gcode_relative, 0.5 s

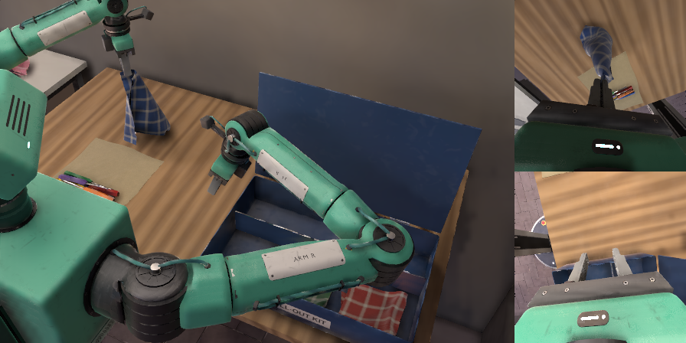R 483 -129 187, 1 39 -92, 100 0 1, 47. L 687 272 277, 0 -1 -100, -63 -78 0, 3. Base. Camera -251 -576 1041, 65 31 -69, 43 -90 1

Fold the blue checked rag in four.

T1 G91 G1 X2.9 Y5.4 Z1.9 A10.4 B0.1 C0.1 S46.8
T2 G91 G1 X-24.7 Y-25.8 Z57.5 A0.0 B0.0 C-12.2 S5.6
